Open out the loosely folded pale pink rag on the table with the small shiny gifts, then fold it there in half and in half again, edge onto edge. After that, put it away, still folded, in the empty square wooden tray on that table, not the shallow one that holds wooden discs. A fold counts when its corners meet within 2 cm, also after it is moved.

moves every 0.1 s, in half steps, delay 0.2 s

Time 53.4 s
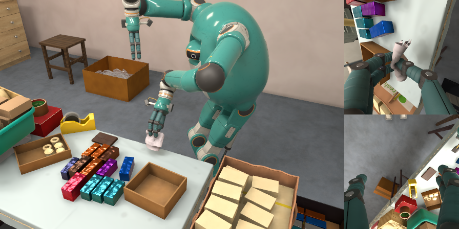C532 R458613560499600500521500402126t500425646i512574647m488574647e458581630 L483670488474576441531565570000t500498644i512482646m488483646e532597461

L499480432500502500500
L500492422500504500500
L502498410500504500500
L502498403500504500500
L502498398500506500500
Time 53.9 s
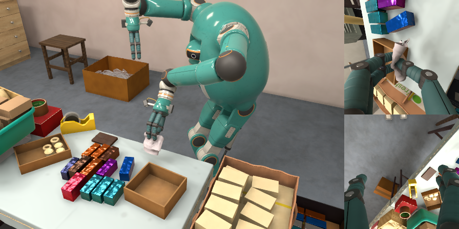C532 R458613560499600500521500402126t500425646i512574647m488574647e458581630 L483665469472577442533564569000t500498644i512482646m488483646e548586457

L502498395500508500500
L500498396500508500500
L501500402500506500500
L502500410500506500500
L501500420500506500500
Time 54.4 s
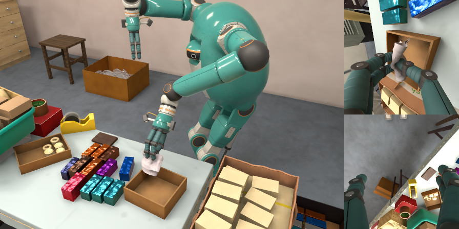C532 R458613560499600500521500402126t500425646i512574647m488574647e458581630 L483665441469577444537564567000t500498644i512482646m488483646e561578457

L500498438
L499500455500502500500
L497512472
L496526486
L497550495
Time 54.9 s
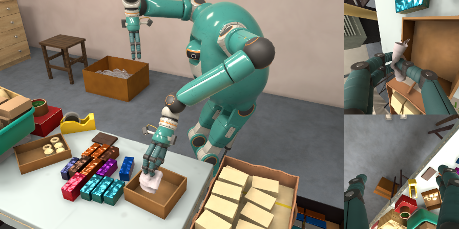C532 R458613560499600500521500402126t500425646i512574647m488574647e458581630 L483666426467577445539564566000t500498644i512482646m488483646e563578457

L498568496e470532496
L498568499498502499500e464532496
L497554500500502500500e473528498
L503542505504500498500
L508528509509500495500
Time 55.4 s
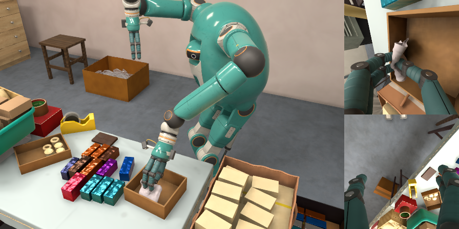C532 R458614560499600500521500402126t500425646i512574647m488574647e457582630 L482681425467577445540564566000t500498644i512482646m488483646e556585456

L508518512511500493500
L505512512509500495500
L502506507
hold
hold
